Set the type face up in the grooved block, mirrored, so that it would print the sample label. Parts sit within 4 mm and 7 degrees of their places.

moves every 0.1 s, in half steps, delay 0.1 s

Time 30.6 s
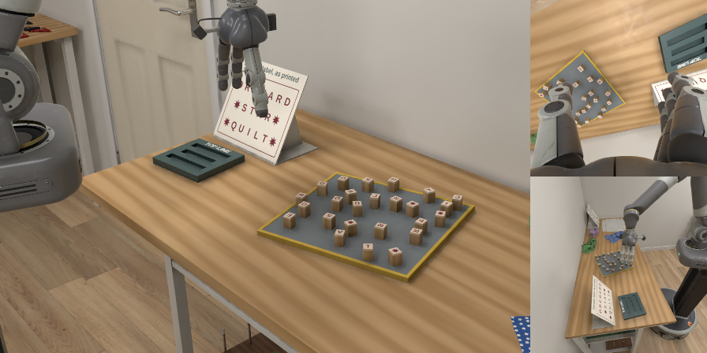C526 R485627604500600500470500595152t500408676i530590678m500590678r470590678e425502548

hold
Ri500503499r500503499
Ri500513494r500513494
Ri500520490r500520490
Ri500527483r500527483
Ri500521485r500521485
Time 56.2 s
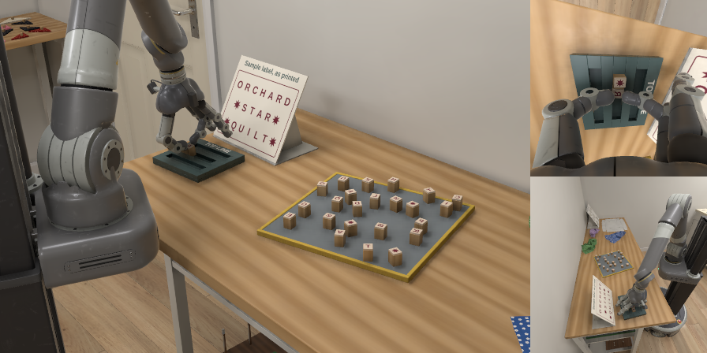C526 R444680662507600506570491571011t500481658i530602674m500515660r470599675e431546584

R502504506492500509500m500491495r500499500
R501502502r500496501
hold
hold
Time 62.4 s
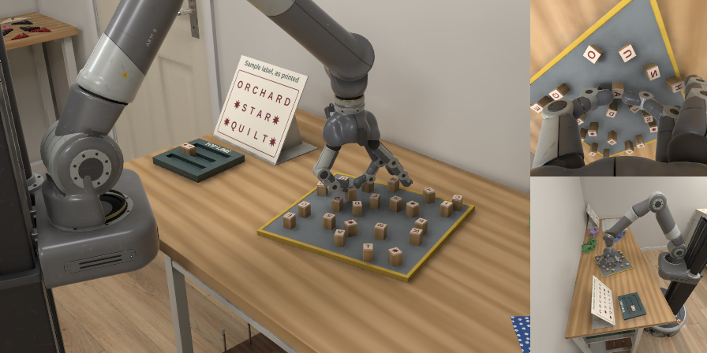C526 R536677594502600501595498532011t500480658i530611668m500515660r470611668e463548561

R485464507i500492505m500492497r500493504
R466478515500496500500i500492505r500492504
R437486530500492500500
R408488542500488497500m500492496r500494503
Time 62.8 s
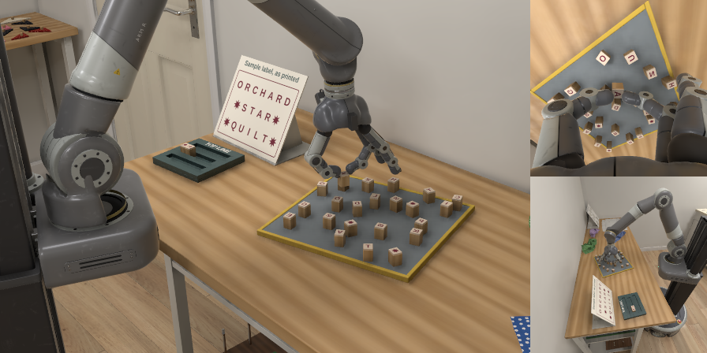C526 R530670596504600502594495534011t500480658i530601674m500515661r470601673e457544559

R390490552502484496500r500495502
R383494558500484497500
R383498562500484497500
R386500568502484499500
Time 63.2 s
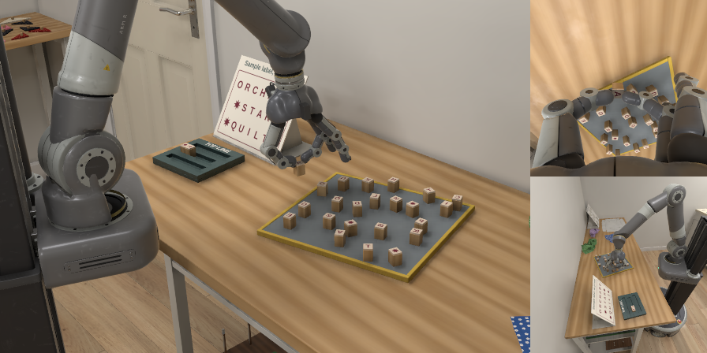C526 R503668610508600503588491546011t500480658i530599675m500515661r470595676e440537557

R390500570503484498500
R392500573503484498500
R396500581502484499500
R401500584502484499500
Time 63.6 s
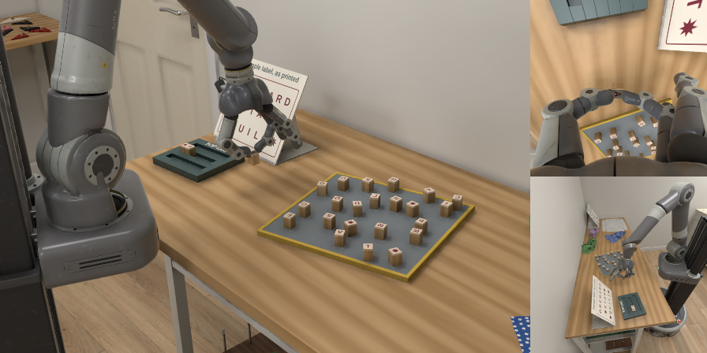C526 R481668625510599506583489555011t500480658i530599675m500515661r470595676e433536558

R405500589503484498500
R406502591504484499500
R410502590504484499500
R421504584503486498500
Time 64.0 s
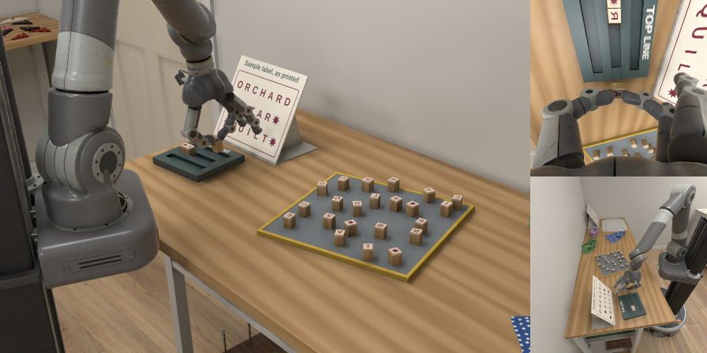C526 R458669647511599509574486566011t500480658i530599675m500515661r470595676e430538567

R438508567503490498500
R456512548503492500500
R477512526
R490512510
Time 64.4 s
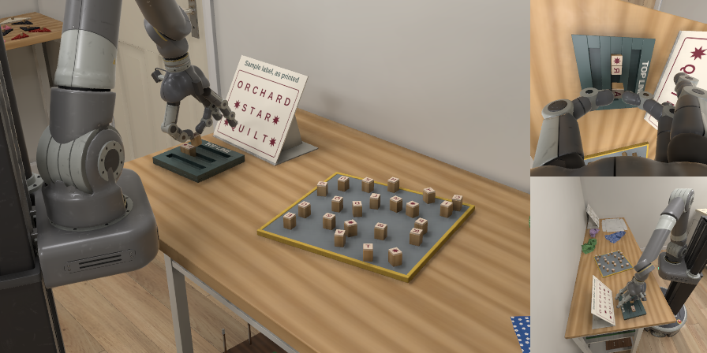C526 R448671658511599510570485570011t500480658i530599675m500515661r470595676e430540574

R497508502
hold
hold
hold
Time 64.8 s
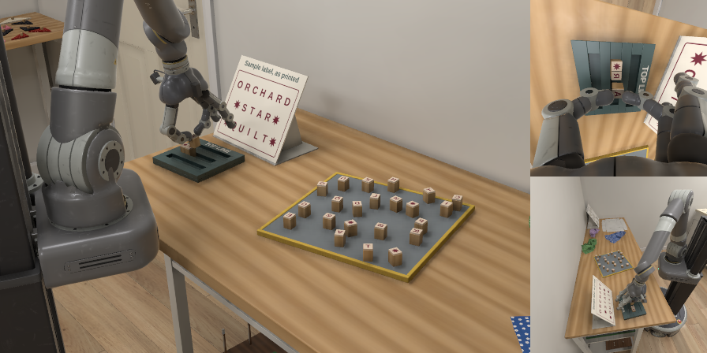C526 R447672659511599511570485570011t500480658i530599675m500515661r470595676e430541576

R499514498505500496500
R499526498508498494500
R499526498
R500520500502500499500
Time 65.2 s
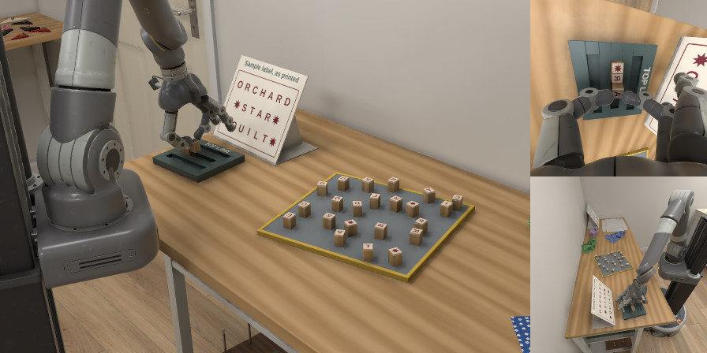C526 R447676659513598514569480570011t500480658i530599675m500515661r470595676e429541576

R497512500
R496506498
R498502497
R500502497497500502500
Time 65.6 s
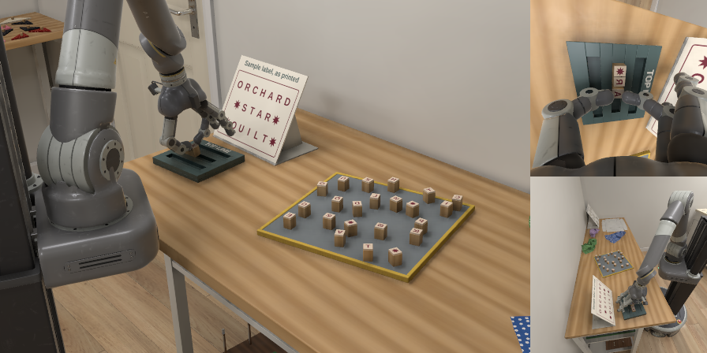C526 R447678659514598514569480570011t500480658i530599675m500515661r470595676e429542578

R503504500491500507500e510510515
R504508505486500514500
R503510507484500515500m500491495
R505508506486500514500
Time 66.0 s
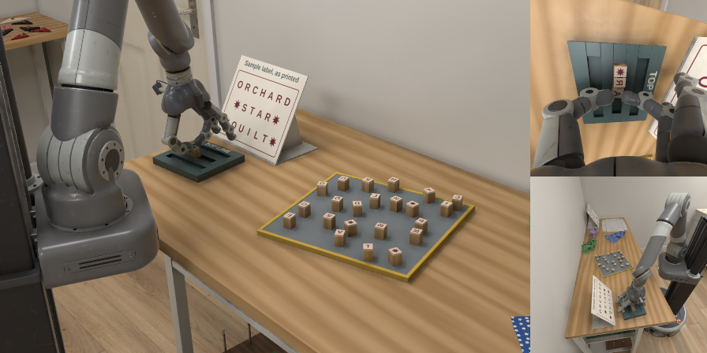C526 R447680659507600507570491571011t500481658i530599675m500515660r470595676e432544581

R504504505492500509500
hold
hold
R500502500500500500500t500504498m500493497
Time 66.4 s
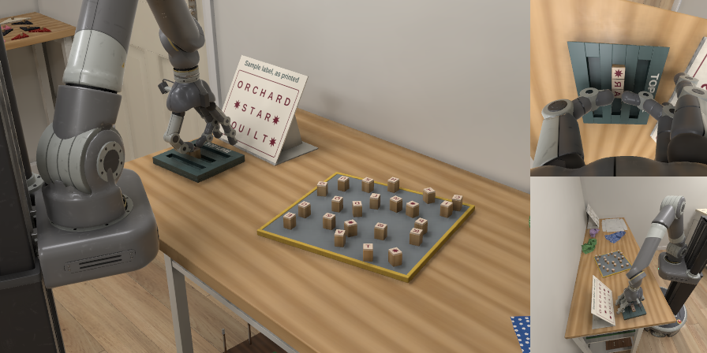C526 R448680660501600501570498571011t500480658i530599675m500515661r470595676e436547585

Rt500501499m500498499
Rt500499500m500501500
Rt500498500m500502500
Rt500496500m500504500
Rt500496500m500505500
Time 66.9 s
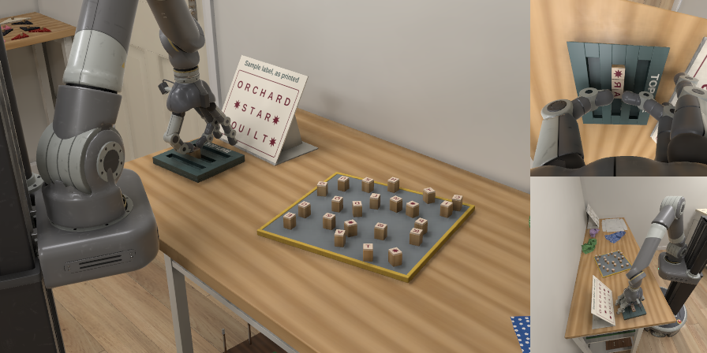C526 R448681660501600501570498571014t500479658i530599675m500517661r470595676e436547585

hold
Ri500503498m500503500r500504498
R500496500t500501500i500514491r500515492
R500486500t500501500i500515490r500517491
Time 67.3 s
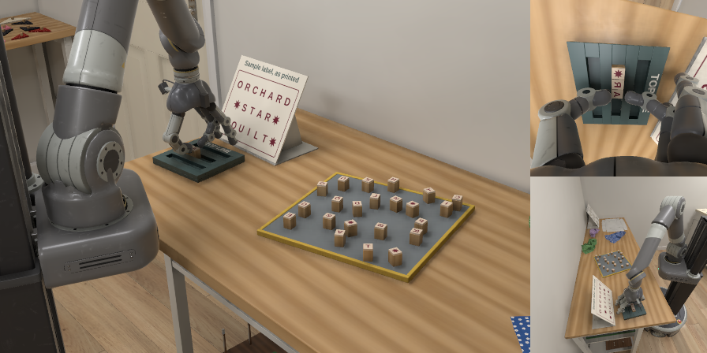C526 R448680660501600501570498571021t500476658i530603673m500521661r470600674e436547585

R500474500i500516489r500516490
R500464500i500513490r500514490
R502462496i500510492r500512491
R511470488500496500500i500506495r500509493
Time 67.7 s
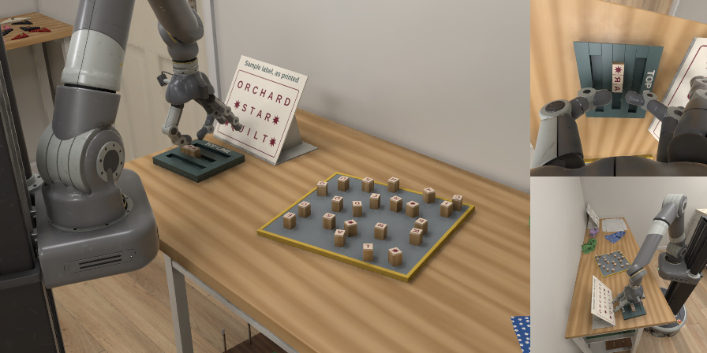C526 R448673660501600502570498571020t500477658i530621660m500521661r470620661e434544581

R524484476500492500500
R549490453500486500500i500502499
R570490431500480500500m500499499
R585490417500476500500
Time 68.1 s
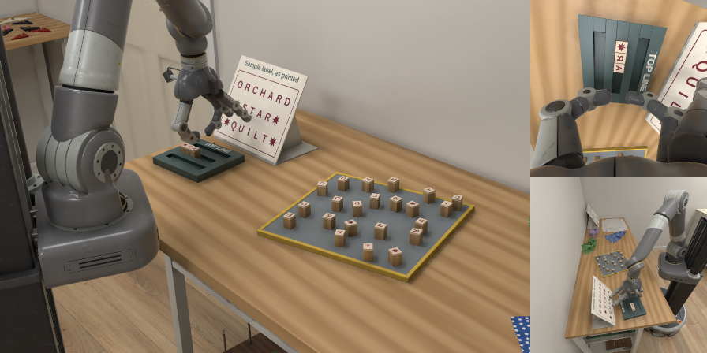C526 R456670652501600502564498577020t500477658i530625657m500521661r470624658e435542576

R591492412500474500500
R595496414499474498500
R597498417497474500500
R598500421500474500500
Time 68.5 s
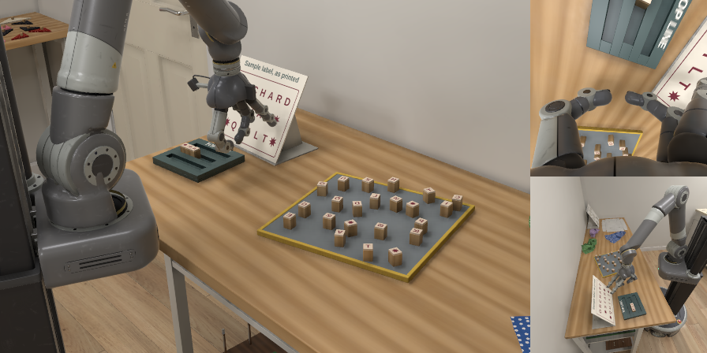C526 R476669633501600503547497588020t500477658i530625657m500520660r470624657e438538564

R601500424500474500500
R605500429499472498500
R608500437499472498500
R609500441499474498500
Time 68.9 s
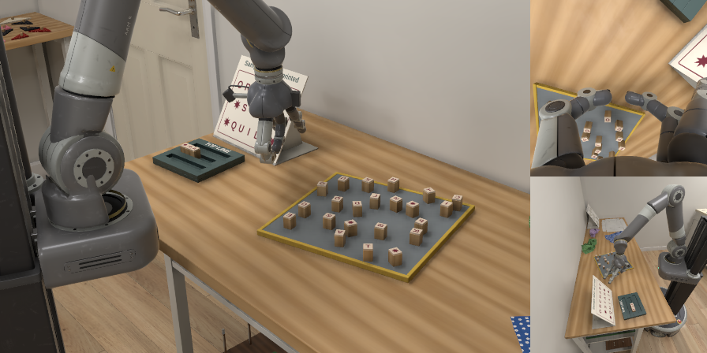C526 R499669616501600503527497596020t500477658i530625657m500520660r470624657e444538558

R612500444500474500500
R615500452500472500500
R619500456500472497500
R620500461500474497500
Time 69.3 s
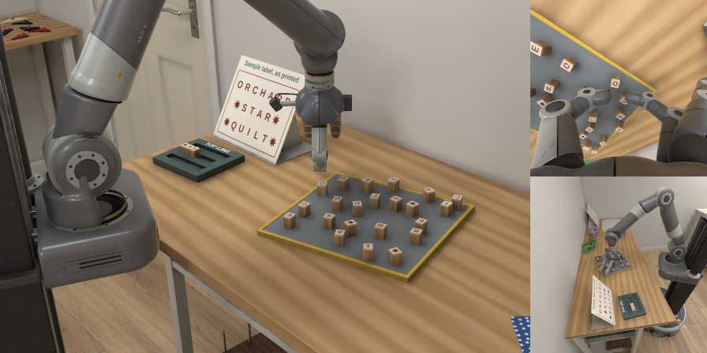C526 R524669604499600504506497600020t500477658i530625657m500520660r470624657e456543555

R621500465500474500500
R624500470500474500500
R626502471502474499500
R621504475500474497500
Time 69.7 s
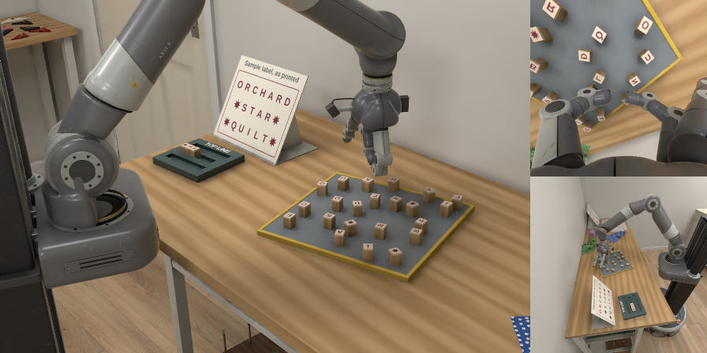C526 R555669596498600504483496598020t500477658i530625657m500520660r470624657e477556553

R611508478500476497500
R586512485500482497500
R561512490500488497500
R533510497
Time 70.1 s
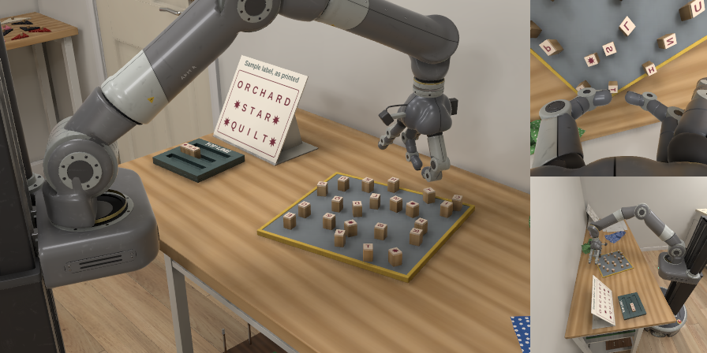C526 R573671592498600504469496595020t500477658i530625657m500520660r470624657e488567552

R514510499500498497500
R504506499
R500502500
R498500501500500500500
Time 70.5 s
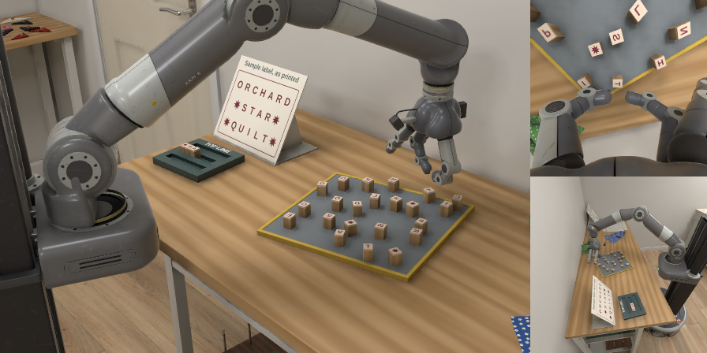C526 R576673592499600504467496594020t500477658i530625657m500520660r470624657e491571552

hold
R500500500
R500504500
R497520500
R496534498
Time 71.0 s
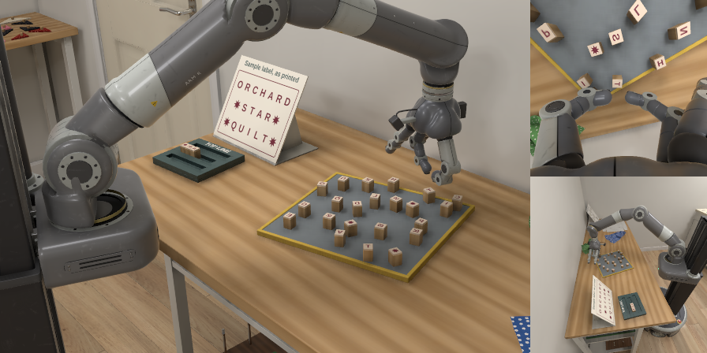C526 R576673592499600504467496594020t500477658i530625657m500520660r470624657e491571553

R496534498
R499524498
R497512500
R499506498t500504500m500496500
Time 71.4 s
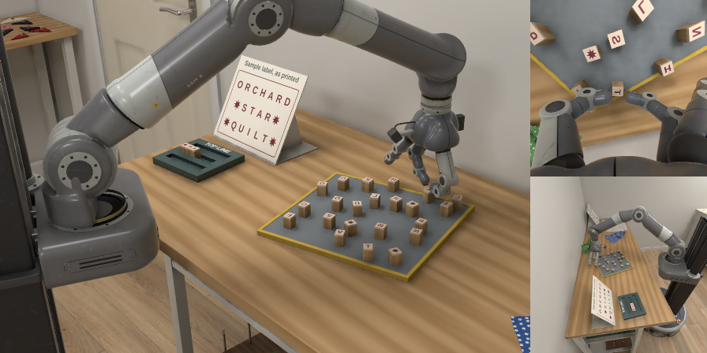C526 R576680591499600504467496594020t500477658i530625657m500520660r470624657e493573553

Rt500505500
R500502500m500496500
Rt500504500m500495500
Rt500503500
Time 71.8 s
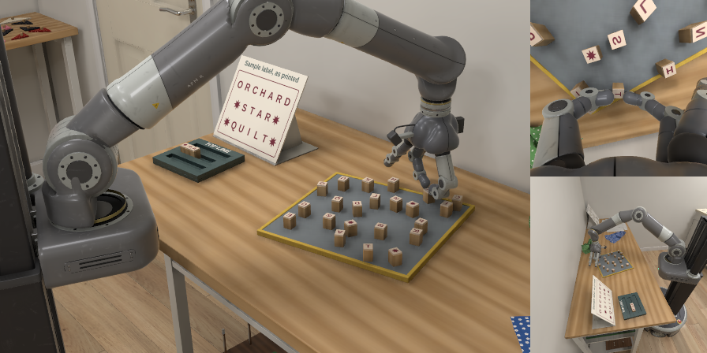C526 R576681591499600504467496594012t500481658i530625657m500517660r470624657e493573552

Rt500499499m500498499
Rt500501498i500497503m500496497r500497503
Rt500503497i500493506m500493495r500493506
R500498500i500493506r500493506
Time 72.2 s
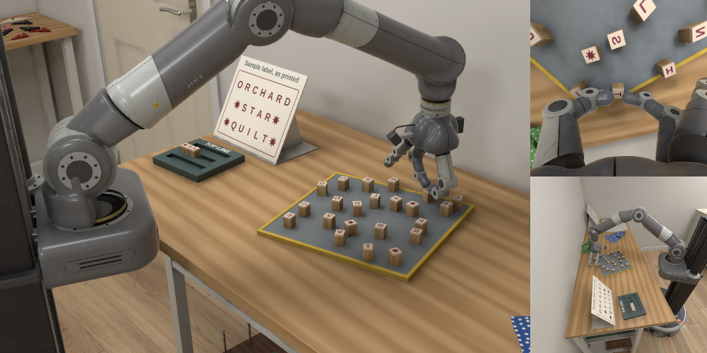C526 R576681591499600504467496594011t500481658i530622660m500516660r470622660e493573552

R500490500t500505498i500492506m500493497r500492506
R500478500i500492506r500492506
R500462500i500492506r500492506
R497452500i500492505r500492505
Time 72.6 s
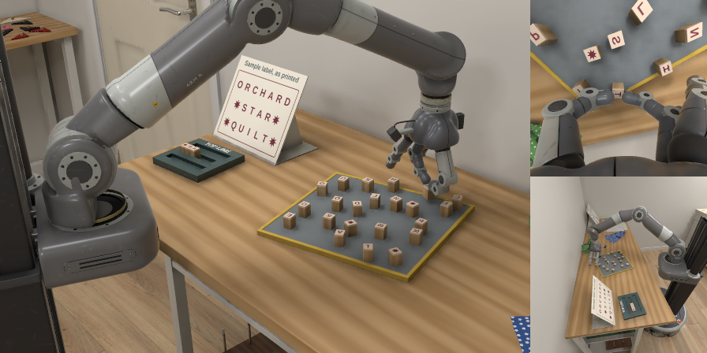C526 R576676591499600504467496594011t500481658i530612667m500516660r470612667e492571552

R484464502500504500500i500492505r500493504
R465482505501508502500
R435488508501514502500i500493504r500494503
R408488512501520502500r500493504
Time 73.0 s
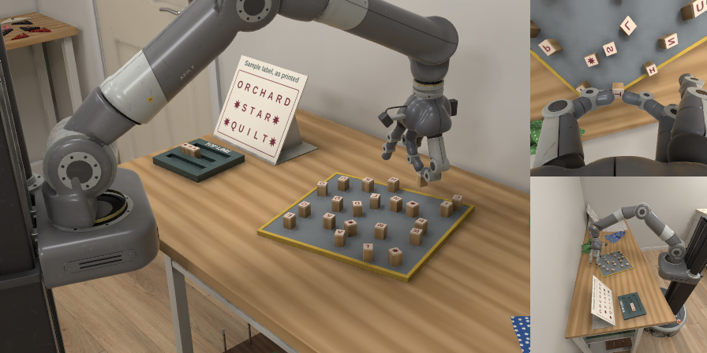C526 R568670593499600505473495596011t500481658i530604672m500516660r470604672e485563551

R387488519503524500500
R379490522503526500500i500497501r500495502
R379494525502526503500
R380498527502526503500i500497501r500498501
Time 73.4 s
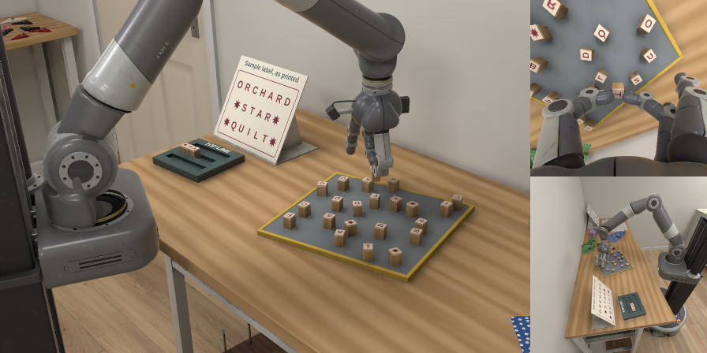C526 R541668598500600507493493599011t500481658i530598675m500516660r470597676e468548551

R383500532501528502500i500496501r500498501
R383498537503528500500
R387500542504526502500
R390500545504526502500
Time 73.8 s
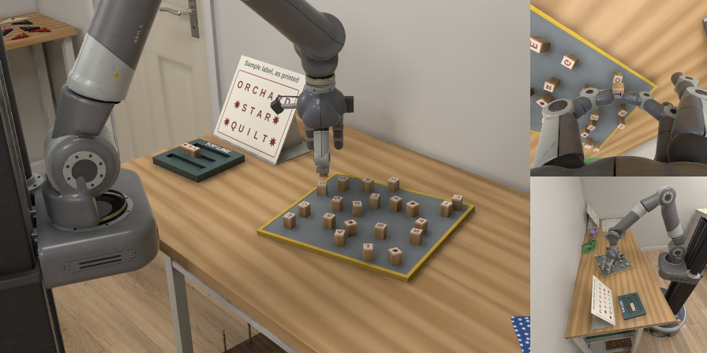C526 R519668605502600509512491599011t500481658i530594676m500516660r470595676e455542552

R393500552501526502500
R393498558501526502500
R396500562503526500500
R400500567503528500500
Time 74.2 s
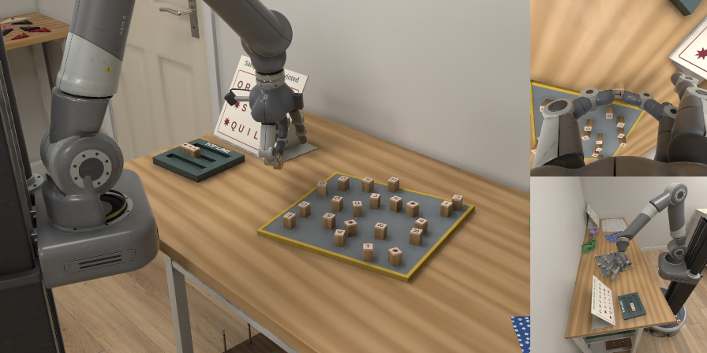C526 R492668619505599510534489593011t500481658i530594676m500516660r470595676e439536554

R404500572503528500500
R405500576504526499500
R406500581504526499500
R407500582503526500500
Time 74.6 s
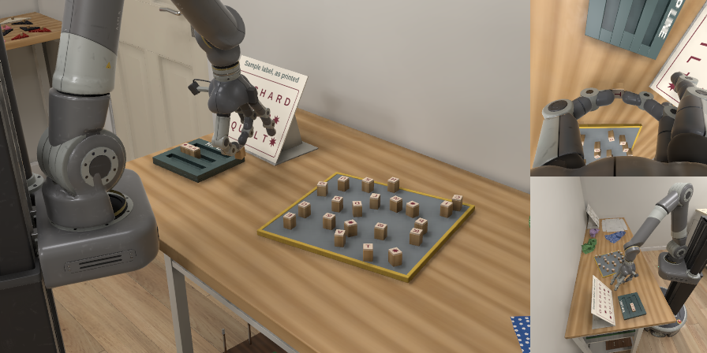C526 R471668636508599511553486584011t500481658i530594676m500516660r470595676e434536560

R414504582503526500500
R423508577504524499500
R438510560503518500500
R457510542502512499500
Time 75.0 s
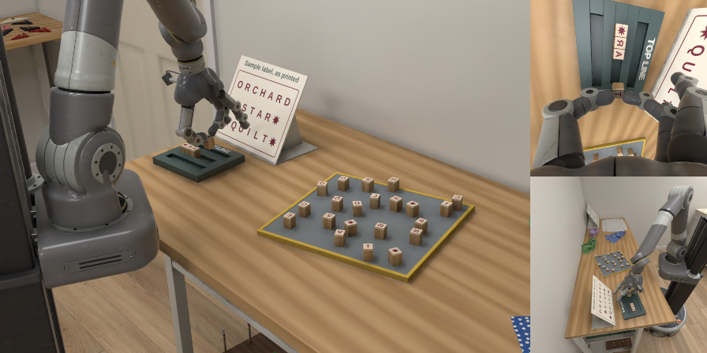C526 R454670652510599511567485573011t500481658i530594676m500516660r470595676e432539570

R476510524502508499500
R490510510
R498506501
hold
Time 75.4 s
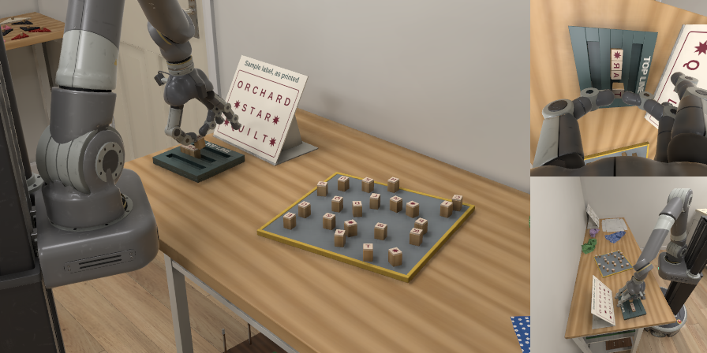C526 R451672656511599511570484570011t500481658i530594676m500516660r470595676e431540573

hold
R500500500
R500502500
R499514498505500496500
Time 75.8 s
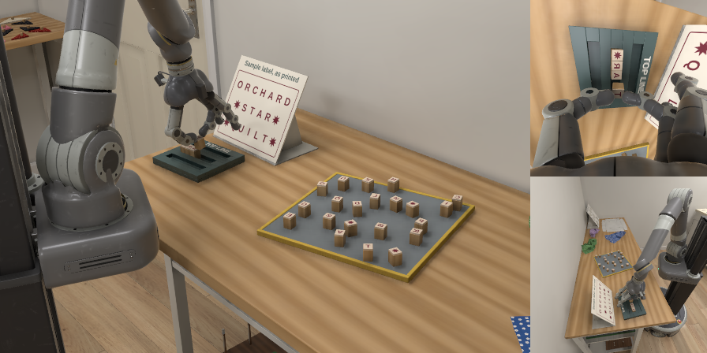C526 R451672656511599511569484570011t500481658i530594676m500516660r470595676e431540573

R498526497506500495500
R498526497505500496500
R499522498
R500512500
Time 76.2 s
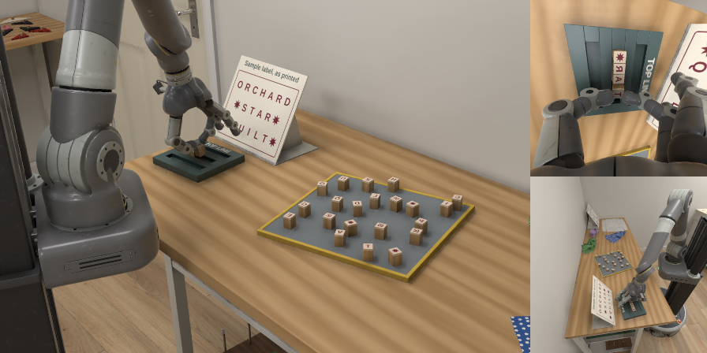C526 R450678655514598514569480570011t500481658i530594676m500516660r470595676e431541575

R499504498
R498502497
R498502497497500502500
R501504502492500509500
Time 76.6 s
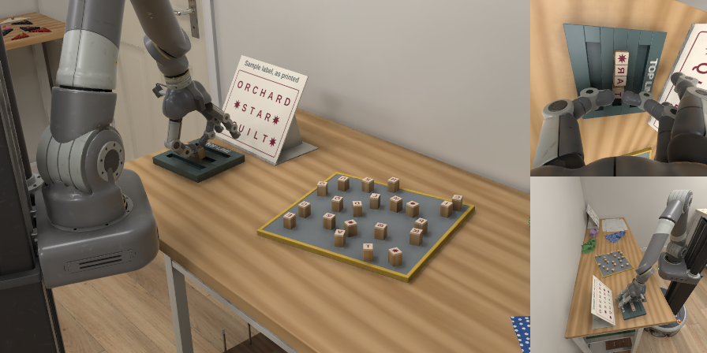C526 R450678655514598513569481570011t500481658i530594676m500516660r470595676e431541576

R504508505486500514500
R503510507484500515500
R503510507486500514500
R504506505492500509500
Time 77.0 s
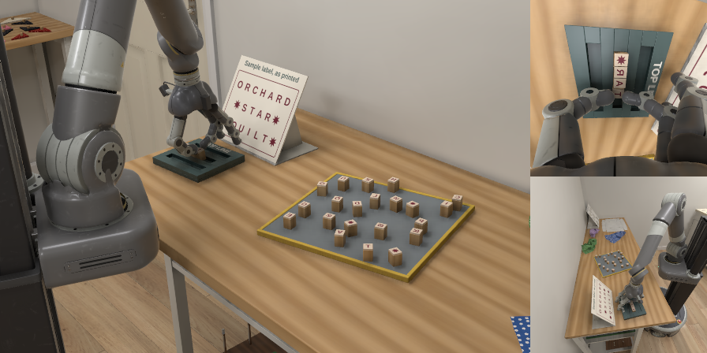C526 R450680656504600504570494571011t500481658i530594676m500516660r470595676e436544580

hold
hold
R500500500500500500500t500503498m500494497
Rt500501499m500498499
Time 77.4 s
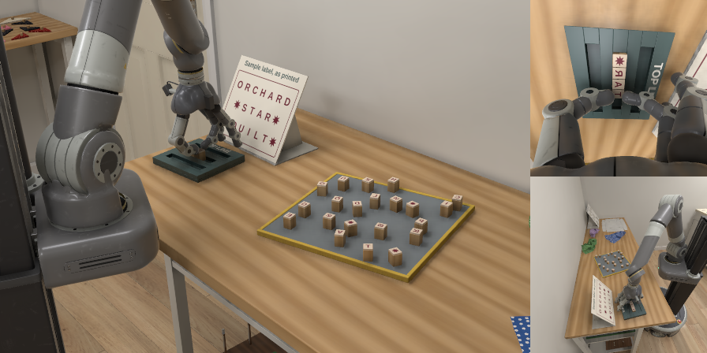C526 R451681656501600501570498571011t500481658i530594676m500516660r470595676e439546582

Rt500499500m500501500
Rt500498500m500502500
Rt500496500m500504500
Ri500504498m500504500r500504498
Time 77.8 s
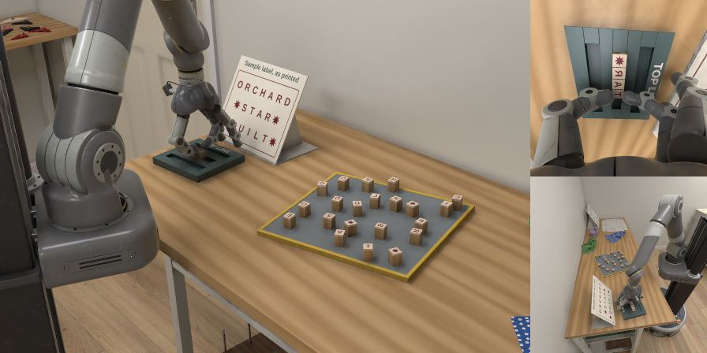C526 R451681657501600501570498571014t500479658i530594676m500517660r470595676e439546582

hold
Ri500511495r500511495
R499498498i500514492r500516490
R499488498i500516491r500516490
